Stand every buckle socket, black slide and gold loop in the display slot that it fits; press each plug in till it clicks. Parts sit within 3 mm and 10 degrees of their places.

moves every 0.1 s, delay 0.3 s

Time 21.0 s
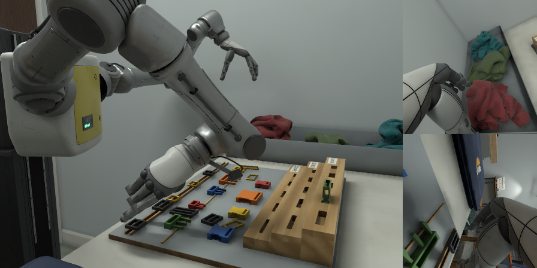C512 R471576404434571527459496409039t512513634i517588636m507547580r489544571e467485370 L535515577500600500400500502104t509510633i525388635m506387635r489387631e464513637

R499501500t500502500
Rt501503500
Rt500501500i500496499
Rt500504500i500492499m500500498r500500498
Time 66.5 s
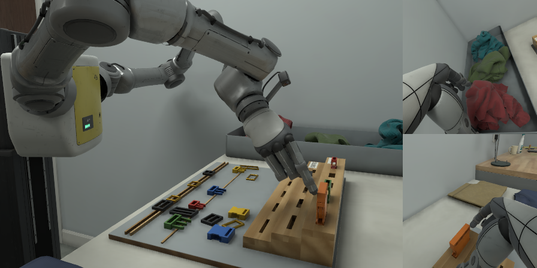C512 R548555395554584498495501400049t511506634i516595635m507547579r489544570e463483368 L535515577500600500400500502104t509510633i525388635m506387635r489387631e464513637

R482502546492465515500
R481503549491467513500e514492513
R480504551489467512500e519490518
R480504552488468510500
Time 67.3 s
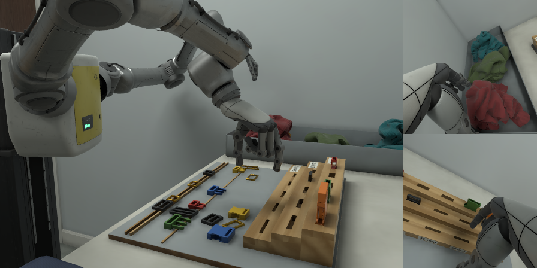C512 R532558431505600504584498445048t511507634i516595635m507547580r489544571e466477373 L536515577500600500400500502104t509510633i525388635m506387635r489387631e464513637

R477508552485468501500e529491544
R477508551485468499500
R476510548485467498500
R476511546484466496500
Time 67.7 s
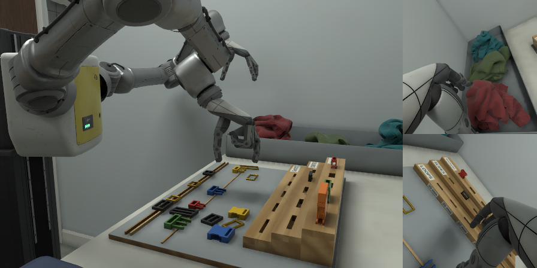C512 R522560452501598482599497489048t511507634i516595635m507547580r489544571e477473388 L536515577500600500400500502104t509510633i525388635m506387635r489387631e464513637

R477513542485465493500
R478514539486464490500
R479516532487463487500
R482517525488463486500
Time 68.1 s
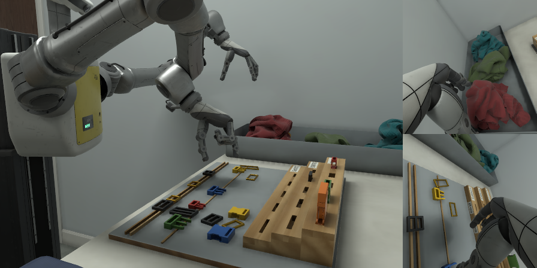C512 R513564473518591463592497538048t511507634i516595635m507547580r489544571e488470409 L536515578500600500400500502104t509510633i525388635m506387635r489387631e464513637

R488516515491470488500
R492514507495479492500
R496509502499489496500
hold
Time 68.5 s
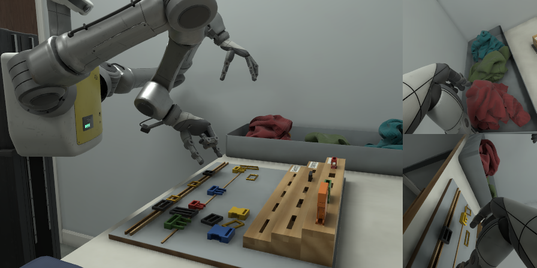C512 R506571487554577465559496581048t511507634i516595635m507547580r489544571e494472428 L535515578500600500400500502104t509510633i525388635m506387635r489387631e464513637

hold
hold
R499499499
hold
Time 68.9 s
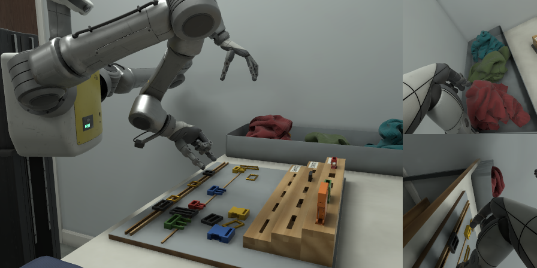C512 R504574490566571474541496591048t511507634i516595635m507547580r489544571e496476430 L536515577500600500400500502104t509510633i525388635m506387635r489387631e464513637

R499499498
hold
R499499498
hold
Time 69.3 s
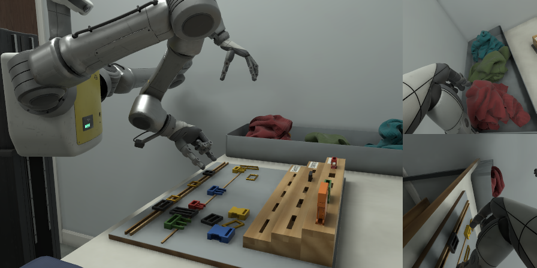C512 R504574490565571474542495591048t511507634i516595635m507547580r489544571e496476430 L536515578500600500400500502104t509510633i525388635m506387635r489387631e464513637

hold
hold
R500508500499500499500t500502500i500496500
R500517501t501505500i500492500
R500517500t501508500i500490500
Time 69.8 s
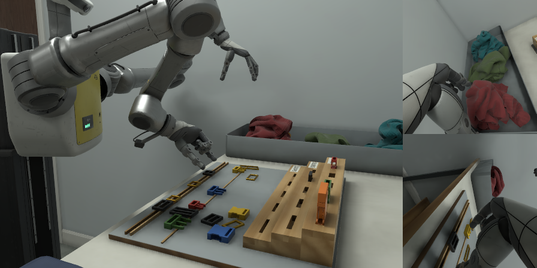C512 R504574489565571474542495591048t511507634i516595635m507547580r489544571e496475430 L536515578500600500400500502104t509510633i525388635m506387635r489387631e464513637

R499512499t502510500i500494500
R499506499t502509500i500495500
Rt500498500i500499500
Rt500507499i501489499m500500499r500500499
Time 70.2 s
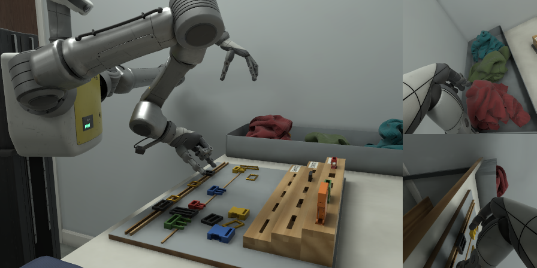C512 R505579489566570473542496591040t512511634i516588635m507547580r489544571e498481432 L536515578500600500400500502104t509510633i525388635m506387635r489387631e464513637

Rt501522496i502475495m500500497r500500497
Rt503537490i504463488m500500496
Rt502527493i503475492r500500497
R499498499t501516496i503485496m500500497r500500497
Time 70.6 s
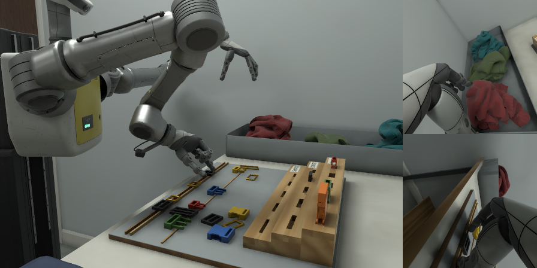C512 R505581490566570473542496591032t513517634i516582635m507547580r489544571e499482433 L535515578500600500400500502104t509510633i525388635m506387635r489387631e464513637

R499496500t499507499i501494500m500500497r500500497
R500492499501501500500t499498500i500502501m500500497r500501497
R503484498t499498501m500500497r500501497
R508477497501504502500t499498500m500500497
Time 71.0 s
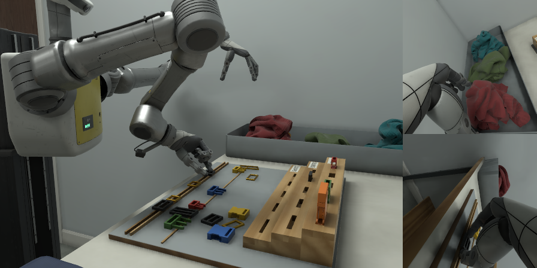C512 R505581489566570473542496591013t515529633i517568633m507547576r489544567e498482432 L536515578500600500400500502104t509510633i525388635m506387635r489387631e464513637

R514474496504517507500t500503500i500497500m500501498
R520475496509531513500m500501500r500500501
R525477495513537514500t500504500
R528478493514538513500t500504499i500496499
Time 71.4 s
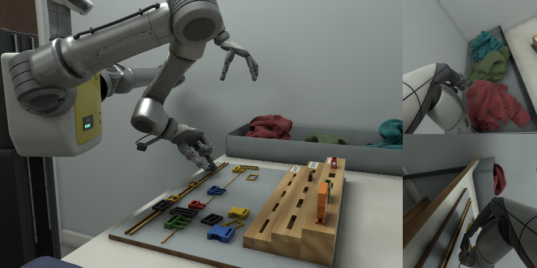C512 R507575489564571472544496590017t515526634i517570634m507547572r489545563e496476430 L536515578500600500400500502104t509510633i525388635m506387635r489387631e464513637

R531480490516537511500t500504499i500495499
R532482489517537508500t500504499e498504483
R533485488518537505500t500505499i501494499m500500499r500501499e499507485
R534487487518537503500t500505499i501494499
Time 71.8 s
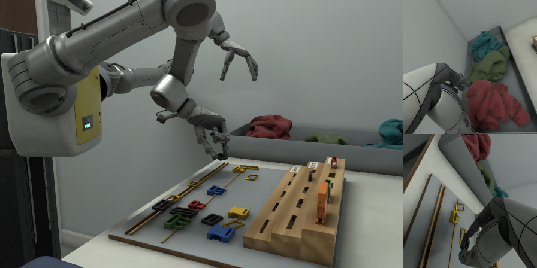C512 R516566487532586460582496557015t515527634i517570635m507548572r489545564e492471423 L536515578500600500400500502104t509510633i525388635m506387635r489387631e464513637

R535489486518536500500t500506499r500501498
R535490485518536497500t500506499m500500499
R534492485518536495500t500506499i501494498
R533494485517536493500
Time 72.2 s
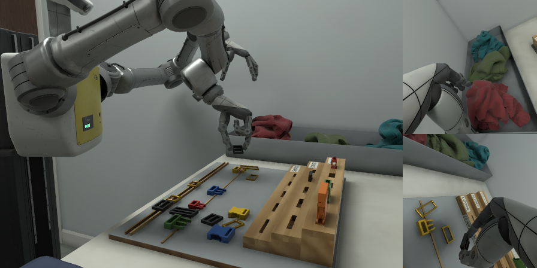C512 R529560483504597475600497505015t515527634i517569635m507548571r489546563e492473416 L535515578500600500400500502104t509510633i525388635m506387635r489387631e464513637

R533496486516536490500t500506499i501493498
R531499487514536488500t500507499
R530500488513536486500t500507499i500494499
R528502489511537484500t500507499
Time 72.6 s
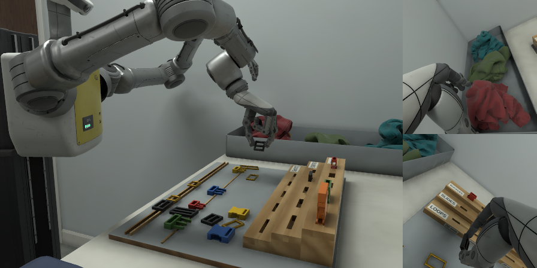C512 R544557478502600501588499452015t515527634i517568635m507548570r489546562e493478412 L536515578500600500400500502104t509510633i525388635m506387635r489387631e464513637

R526504490509537482500t500507499
R524506492507538482500t500506499
R522509494504538481500t499506499i501493498
R519511496501538480500t499506499
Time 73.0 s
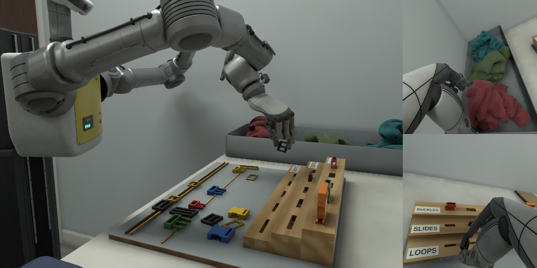C512 R559557474525596514551499414015t515528634i516569635m507548570r489546562e496484416 L536515578500600500400500502104t509510633i525388635m506387635r489387631e464513637

R516513498498539480500t499506499
R512516499497537481500t499507499
R508517499496528485500t499507499
R504517499497517491500t499507499
